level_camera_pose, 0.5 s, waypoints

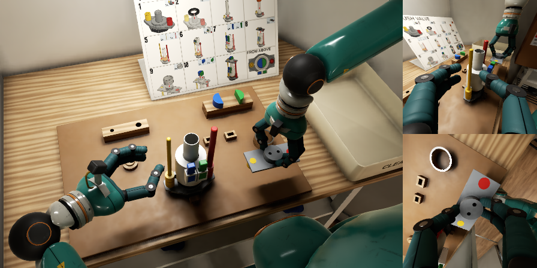R 198 642 455, -1 100 0, 75 1 -67, 32, tips 0 -24 145, 12 25 146, -12 26 146. L -72 583 376, 65 20 73, 74 0 -67, 32, tips 0 26 146, 12 -23 147, -12 -24 147. Base. Camera 770, 4 79 61, 100 -6 0
R550661364499600500575501433032t500500500i500500500m500500500 L482646344565520573574500433032t500500500i500500500m500500500 B500500500

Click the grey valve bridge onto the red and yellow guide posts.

R539633363499600500575501433017t500522492i500483495m500481494 L489648351565521573575500433011t500489500i500511500m500511500
